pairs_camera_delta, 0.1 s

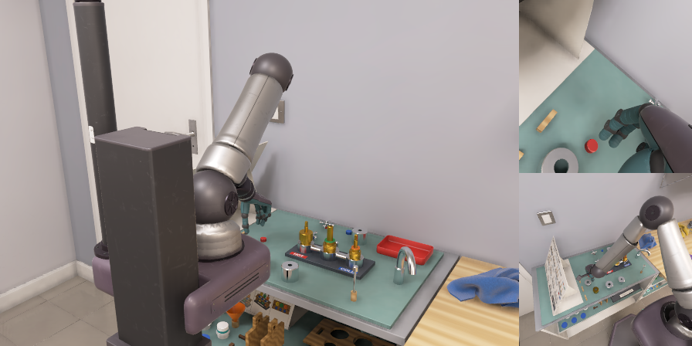R -19 167 1526, 2 95 31, 56 -27 78, 60, tips 15 9 124, 24 84 125, 6 84 126, -10 40 66, -21 39 59. Base. Camera 724, -1 -95 -32

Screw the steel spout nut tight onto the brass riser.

position x=-22 y=+10 z=+11 rotation rx=-0.1 ry=-20.1 rz=-6.2 grip=+1 thumb thumb_x=+0 thumb_y=+0 thumb_z=+0 index index_x=+0 index_y=+0 index_z=+0 middle middle_x=+0 middle_y=+0 middle_z=+0 ring ring_x=+0 ring_y=+0 ring_z=+0 little little_x=+0 little_y=+0 little_z=+1 | base forward=+0 left=+0 turn_left=+0.0
